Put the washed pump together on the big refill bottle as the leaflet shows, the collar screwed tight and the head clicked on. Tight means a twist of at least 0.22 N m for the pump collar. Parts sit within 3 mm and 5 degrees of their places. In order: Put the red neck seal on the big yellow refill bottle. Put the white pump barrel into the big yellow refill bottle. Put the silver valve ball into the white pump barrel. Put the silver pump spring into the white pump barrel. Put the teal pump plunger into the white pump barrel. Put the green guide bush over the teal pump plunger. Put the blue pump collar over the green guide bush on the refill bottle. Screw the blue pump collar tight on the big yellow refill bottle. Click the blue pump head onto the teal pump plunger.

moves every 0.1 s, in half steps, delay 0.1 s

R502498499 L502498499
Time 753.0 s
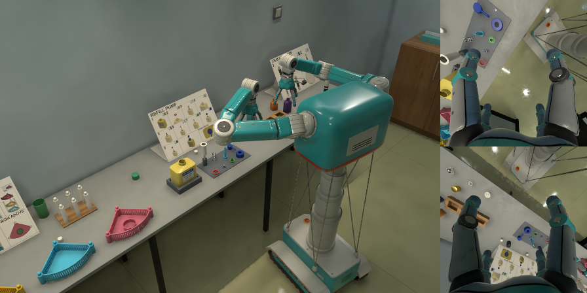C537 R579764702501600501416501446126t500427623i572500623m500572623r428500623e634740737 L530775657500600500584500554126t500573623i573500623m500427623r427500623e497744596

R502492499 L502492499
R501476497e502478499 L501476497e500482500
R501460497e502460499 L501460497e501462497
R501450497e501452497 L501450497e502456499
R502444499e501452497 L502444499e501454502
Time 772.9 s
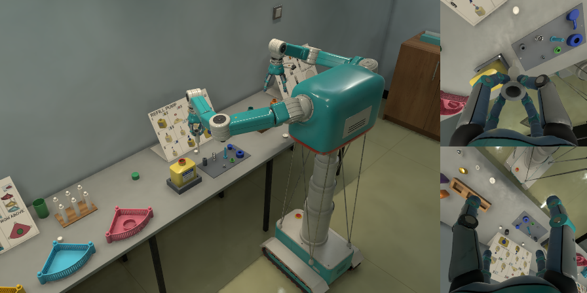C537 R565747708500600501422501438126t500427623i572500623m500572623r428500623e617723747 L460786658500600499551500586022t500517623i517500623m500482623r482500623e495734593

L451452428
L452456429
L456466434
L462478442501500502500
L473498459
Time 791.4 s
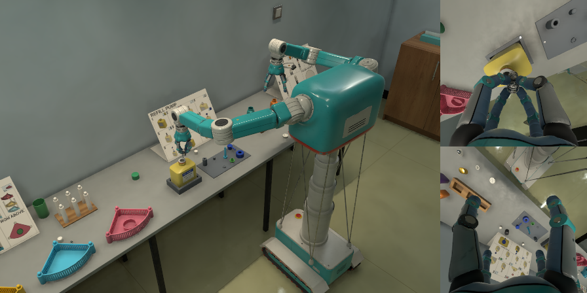C537 R565747708500600501422501438126t500427623i572500623m500572623r428500623e617723747 L445801637500600499551501586017t500514623i515500623m500484623r485500623e497736587

L492514491
L498504496
hold
hold
L502502499
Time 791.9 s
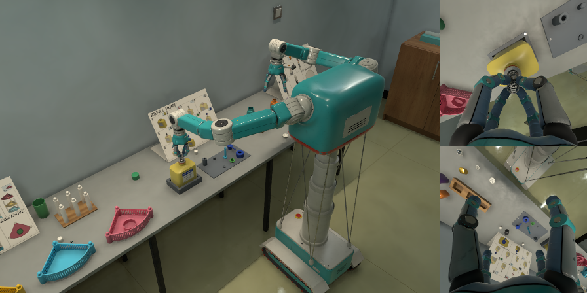C537 R565747708500600501422501438126t500427623i572500623m500572623r428500623e617723747 L444803635500600499551501586017t500514623i515500623m500484623r485500623e497737587

L501508497
L499516498
L499522498
L501524497
L501522497
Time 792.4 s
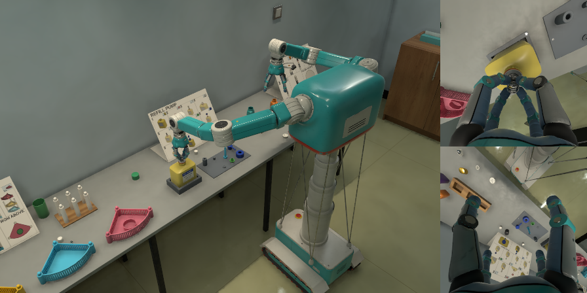C537 R565747708500600501422501438126t500427623i572500623m500572623r428500623e617723747 L444809635500600499551501586017t500514623i515500623m500484623r485500623e497740588

L500512500
hold
hold
hold
L502472499
L502448499
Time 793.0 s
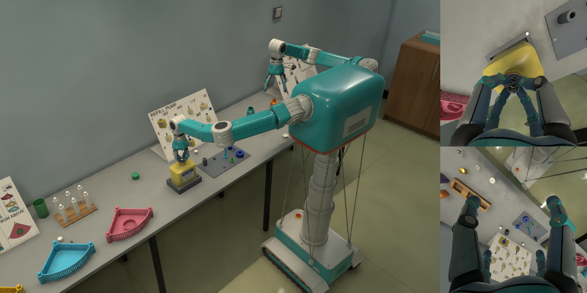C537 R565747708501600501422501438126t500427623i572500623m500572623r428500623e617723747 L444809635500600499551501586017t500514623i515500623m500484623r485500623e497740588

L502440499502500499500
L505446502502500499500
L516468517
L530492535
L544512555
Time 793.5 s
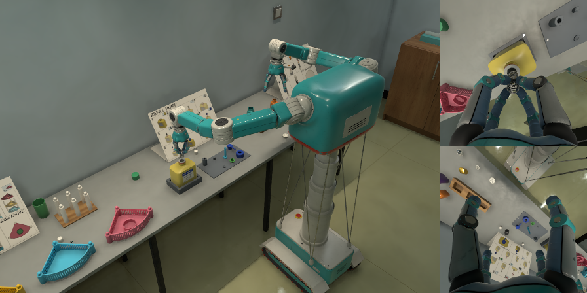C537 R565747708500600501422501438126t500427623i572500623m500572623r428500623e617723747 L446799638500600500551500586017t500514623i515500623m500484623r485500623e497735587

L554522568e496526521
L560528572e498536525
L560530572e498534529
L560532572
L560532572
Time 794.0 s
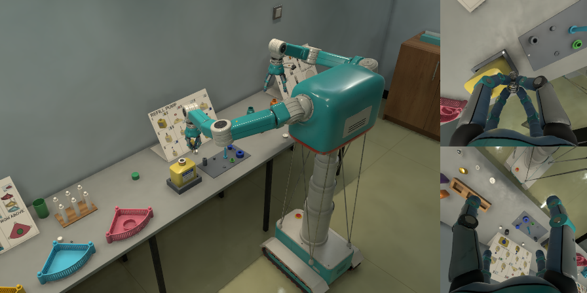C537 R565747708500600501422501438126t500427623i572500623m500572623r428500623e617723747 L463807659500600500551500586017t500514623i515500623m500484623r485500623e496744595

L557536571
L556542567
L554550564
L550556559500500500500
L539564550
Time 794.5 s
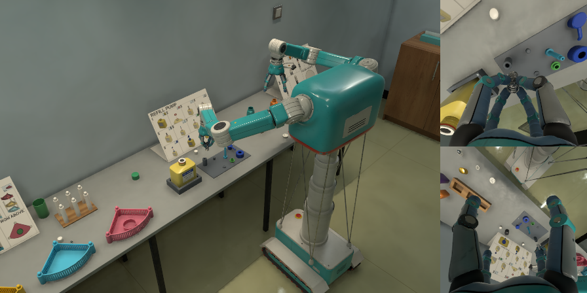C537 R565747708500600501422501438126t500427623i572500623m500572623r428500623e617723747 L477819676500600500551500586017t500514623i515500623m500484623r485500623e498755608

L532570538
L520562520
L507548506
L502524499
hold
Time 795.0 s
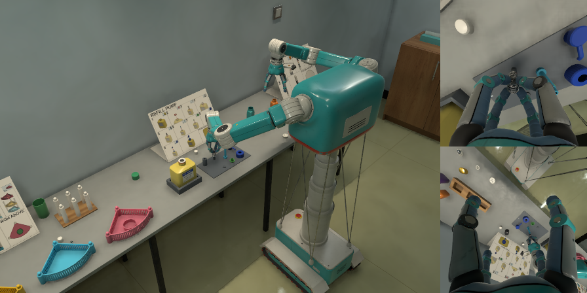C537 R565747708500600501422501438126t500427623i572500623m500572623r428500623e617723747 L483836683500600500551500586017t500514623i515500623m500484623r485500623e501763615

hold
Lt500496498i496500499
L500498500
L502502499
L502506499
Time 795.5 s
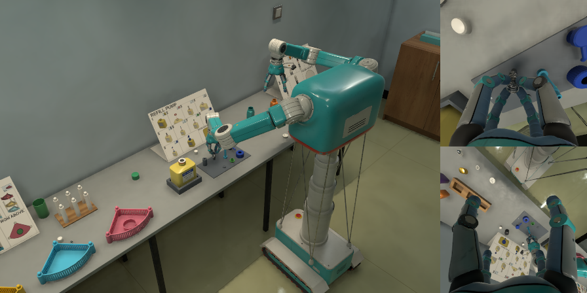C537 R565747708500600501422501438126t500427623i572500623m500572623r428500623e617723747 L483836683500600500551500586017t500514623i516500623m500484623r486500623e501763615

L502508499
L502508499
L501510497
L501512497t500497499i496500499m500504499r504500498
L502506499t500499500i499500500m500501500r501500500
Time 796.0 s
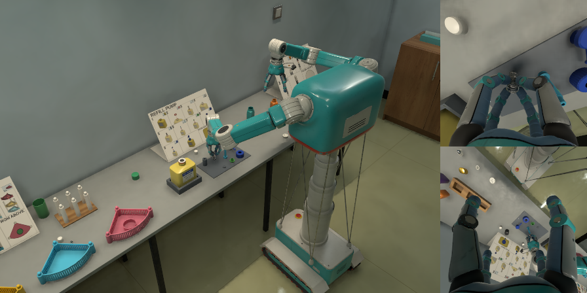C537 R565747708500600501422501438126t500427623i572500623m500572623r428500623e617723747 L483840683500600500551500586017t500514623i516500623m500484623r486500623e502765616

L500500500t500501500i501500500m500499500r499500500
Lt500502500i502500500m500498500r498500500
Lt500503500i504500500m500497500r497500500
Lt500504500i505500500m500496500r496500500
Lt500507500i506500500m500494500r493500500
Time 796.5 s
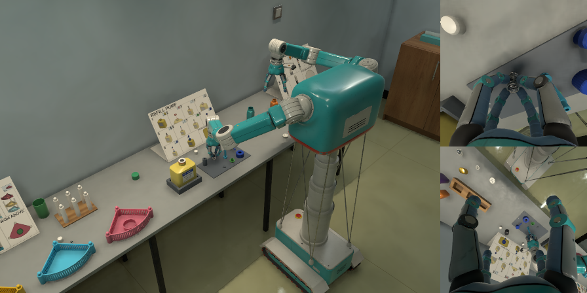C537 R565747708500600501422501438126t500427623i572500623m500572623r428500623e617723747 L483841683500600500551500586022t500517623i519500624m500481623r483500623e502765616

Lm500496500
Lm500497500
hold
L502494499
L502478499
